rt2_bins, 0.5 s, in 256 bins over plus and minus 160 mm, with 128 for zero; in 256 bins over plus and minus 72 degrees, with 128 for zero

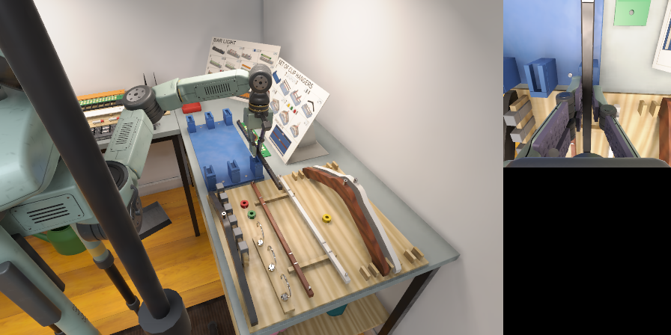R 670 218 117, -8 -1 -100, 100 -4 -8, 11. Base. Camera 376 -520 681, 27 73 -63, 93 -37 -3

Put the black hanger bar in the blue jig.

0 129 221 122 128 131 128 254 128 128 128
